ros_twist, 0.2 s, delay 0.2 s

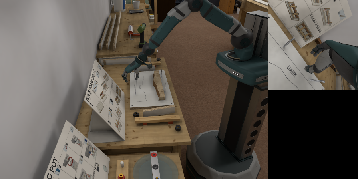R 644 -261 41, -3 -21 -98, 99 -15 1, 50, tips 15 15 124, 24 79 125, 6 80 126. Base. Camera 961 893 732, -23 -81 -54, -95 32 -7

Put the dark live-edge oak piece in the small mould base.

twist: {linear: {x: 0.000, y: 0.000, z: 0.000}, angular: {x: 0.00, y: 0.00, z: 0.00}}
gripper: {position: 0.050}
thumb: {thumb_x: 0.000, thumb_y: 0.000, thumb_z: 0.000}
index: {index_x: 0.000, index_y: 0.000, index_z: 0.000}
middle: {middle_x: 0.000, middle_y: 0.000, middle_z: 0.000}
cmd_vel: {linear: {x: 0.249, y: -0.009}, angular: {z: -0.39}}
